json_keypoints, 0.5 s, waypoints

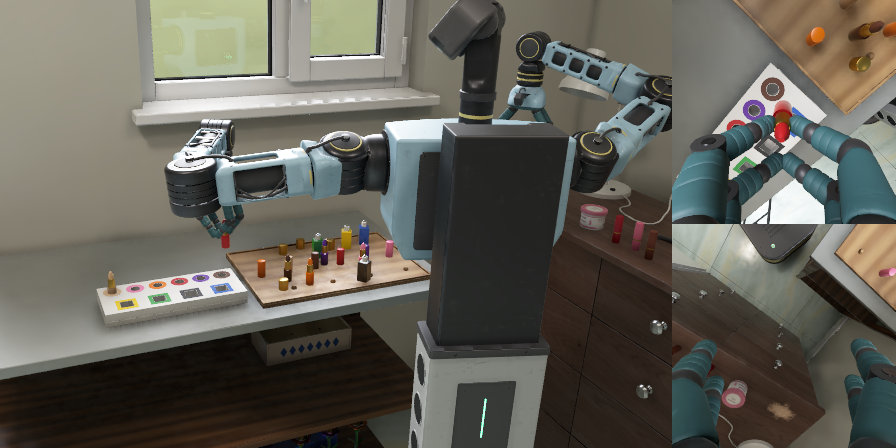R 422 -240 1121, 0 0 -100, 57 82 0, 112, tips 19 -66 131, 19 66 131, -19 66 131, -19 -66 131. L 330 475 937, 0 -1 -100, -50 -87 1, 8, tips 19 11 130, 19 -13 131, -19 -6 128, -19 4 128. Base. Camera -1201 407 1552, 92 -12 -36, -11 -99 3
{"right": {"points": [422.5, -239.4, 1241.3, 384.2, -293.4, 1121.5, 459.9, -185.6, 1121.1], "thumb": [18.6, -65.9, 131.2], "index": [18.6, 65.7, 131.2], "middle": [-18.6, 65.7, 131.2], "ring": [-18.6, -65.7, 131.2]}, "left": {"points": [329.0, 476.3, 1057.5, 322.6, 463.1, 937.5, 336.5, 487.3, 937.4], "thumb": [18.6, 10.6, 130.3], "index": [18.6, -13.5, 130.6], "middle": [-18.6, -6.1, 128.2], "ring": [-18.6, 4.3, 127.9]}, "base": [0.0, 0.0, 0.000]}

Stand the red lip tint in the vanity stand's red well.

{"right": {"points": [422.5, -239.2, 1241.3, 384.3, -293.2, 1121.5, 459.9, -185.4, 1121.1]}, "left": {"points": [315.2, 584.0, 1016.0, 310.2, 575.6, 896.0, 320.3, 592.8, 896.0], "thumb": [18.6, -7.5, 121.5], "index": [18.6, 15.4, 114.7], "middle": [-18.6, 13.4, 116.5], "ring": [-18.6, -14.9, 115.9]}, "base": [-0.1, 0.1, 0.000]}
